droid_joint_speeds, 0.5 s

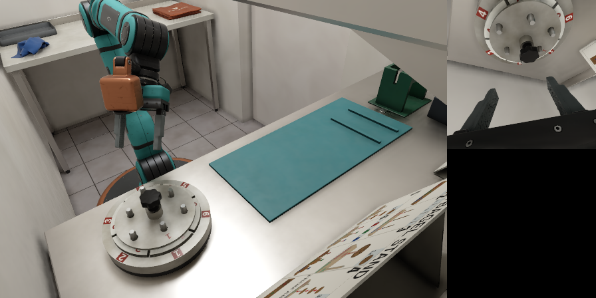R joints 9 -29 117 -28 62 48, 451 -156 213, 41 -49 -77, 77 64 0, 76. Camera 982 -316 583, -64 46 -61, 63 77 -7

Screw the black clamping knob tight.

[-0.01, -0.01, 0.01, -0.01, -0.01, -0.01, 0.31]
